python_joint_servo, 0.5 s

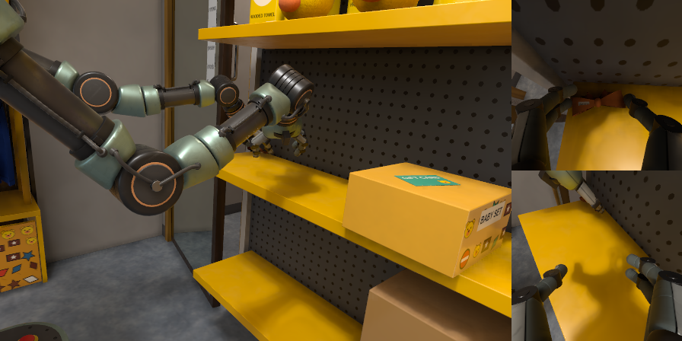R joints 39 6 83 41 -88 35, 690 -141 744, 47 58 -67, 85 -50 16, 86, tips 0 -52 146, 12 50 146, -12 51 147. L joints 57 -19 41 -28 -59 108, 808 65 705, 68 8 -72, 4 -100 -8, 71, tips 0 48 145, 12 -36 146, -12 -44 147. Torso joints 443. Camera 103 -757 924, 62 74 -27, 77 -63 7
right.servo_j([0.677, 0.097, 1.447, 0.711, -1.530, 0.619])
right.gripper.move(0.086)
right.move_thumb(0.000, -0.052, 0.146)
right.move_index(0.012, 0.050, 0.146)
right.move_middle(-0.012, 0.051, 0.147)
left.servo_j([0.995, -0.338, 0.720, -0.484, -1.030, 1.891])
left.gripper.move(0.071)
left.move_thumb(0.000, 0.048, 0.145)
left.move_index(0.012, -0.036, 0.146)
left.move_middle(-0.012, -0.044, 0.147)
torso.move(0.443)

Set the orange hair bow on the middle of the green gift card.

right.servo_j([0.677, 0.097, 1.447, 0.711, -1.529, 0.619])
right.move_thumb(0.000, -0.053, 0.146)
right.move_index(0.012, 0.051, 0.146)
left.servo_j([0.846, -0.274, 1.060, 0.083, -1.207, 1.081])
left.gripper.move(0.070)
left.move_thumb(0.000, 0.047, 0.145)
left.move_index(0.012, -0.039, 0.147)
left.move_middle(-0.012, -0.039, 0.147)
